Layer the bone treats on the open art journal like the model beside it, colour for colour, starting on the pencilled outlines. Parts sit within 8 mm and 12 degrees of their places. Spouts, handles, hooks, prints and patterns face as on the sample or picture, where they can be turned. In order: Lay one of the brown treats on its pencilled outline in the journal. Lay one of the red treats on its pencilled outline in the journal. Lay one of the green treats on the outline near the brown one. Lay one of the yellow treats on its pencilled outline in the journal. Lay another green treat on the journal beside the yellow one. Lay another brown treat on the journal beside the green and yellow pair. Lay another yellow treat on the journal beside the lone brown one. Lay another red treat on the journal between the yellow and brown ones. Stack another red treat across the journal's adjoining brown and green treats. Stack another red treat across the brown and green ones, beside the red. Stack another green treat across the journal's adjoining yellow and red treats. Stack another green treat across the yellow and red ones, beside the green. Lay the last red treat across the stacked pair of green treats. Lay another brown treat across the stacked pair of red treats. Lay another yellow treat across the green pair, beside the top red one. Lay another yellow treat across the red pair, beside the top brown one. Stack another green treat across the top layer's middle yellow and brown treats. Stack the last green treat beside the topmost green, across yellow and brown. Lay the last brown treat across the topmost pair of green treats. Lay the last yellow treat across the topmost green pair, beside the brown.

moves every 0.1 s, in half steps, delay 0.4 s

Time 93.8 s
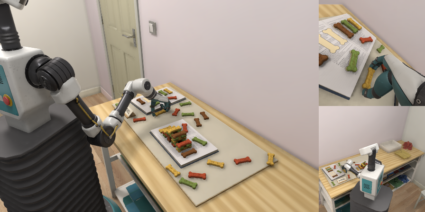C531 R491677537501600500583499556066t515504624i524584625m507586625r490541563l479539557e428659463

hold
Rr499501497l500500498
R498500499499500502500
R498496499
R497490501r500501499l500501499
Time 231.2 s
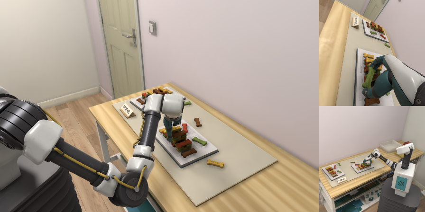C531 R502656461500600499501501600065t515506624i524585625m506586625r490543555l478541551e468641374

R475500565498542499500
R477502564499542497500
R477504564499540497500t502513500
R475504565499540497500
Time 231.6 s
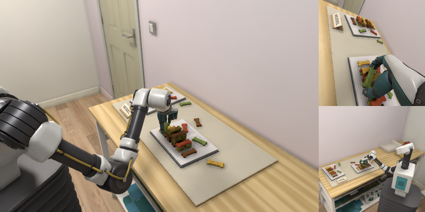C531 R497656474500600500529500596065t515506624i524585625m506586625r490543555l478541551e453649395

R475504565501542498500
R477504564501540498500
R478504558501536498500
R481502550499530497500
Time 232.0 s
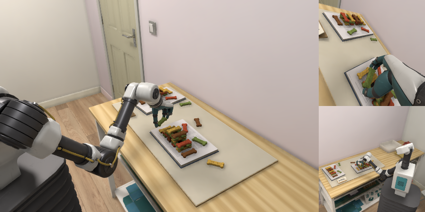C531 R493657487500600499554501584065t515506624i524585625m506586625r490543555l478541551e438648413

R486502536499522497500
R490500522501516498500
R494498508
R496496502
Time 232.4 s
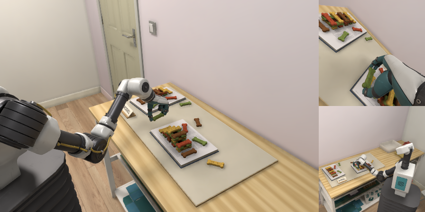C531 R489659500500600500575500567065t515506624i524585625m506586625r490543555l478541551e428643425

hold
hold
hold
B502501500
